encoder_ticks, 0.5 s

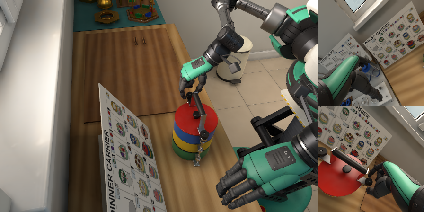R joints 117 40 -92 116 69 -83 78, 506 -58 186, 0 2 -100, 100 -1 0, 16, tips 9 25 124, 22 69 126, 6 44 71, -10 40 63, -22 41 57. L joints 97 70 -48 106 79 -97 30, 505 334 315, 0 0 -100, -100 0 0, 96, tips 15 12 123, 21 -106 124, 4 -106 125, -13 -107 122, -28 -104 102. Torso joints 200. Base. Camera 738 527 802, -14 -66 -74, -98 18 2
3377,2503,998,3365,2836,1106,2940,16,9,25,124,22,69,126,6,44,71,-10,40,63,-22,41,57,3148,2845,1503,3252,2941,949,2392,96,15,12,123,21,-106,124,4,-106,125,-13,-107,122,-28,-104,102,200,0,0,2048

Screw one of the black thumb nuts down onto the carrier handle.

3377,2503,998,3365,2836,1106,2940,0,8,42,124,26,52,124,6,44,70,-10,40,63,-21,41,56,3148,2845,1503,3252,2941,949,2392,96,15,12,123,21,-106,124,4,-106,125,-13,-107,122,-28,-104,102,200,0,0,2048
